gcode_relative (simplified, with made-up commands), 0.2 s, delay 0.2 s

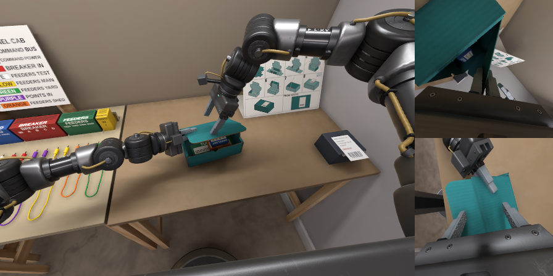R 541 -66 193, -6 40 -91, 99 15 1, 81. L 559 -4 125, 50 -81 -30, 60 7 80, 9. Base. Camera 125 -9 610, 63 -7 -77, -11 -99 0

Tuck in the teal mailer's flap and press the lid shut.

T1 G91 G1 X10.0 Y2.7 Z-19.2 A0.2 B-0.2 C0.0 S84.5
T2 G91 G1 X-0.2 Y0.5 Z-1.2 A-0.1 B-0.3 C0.0 S4.2
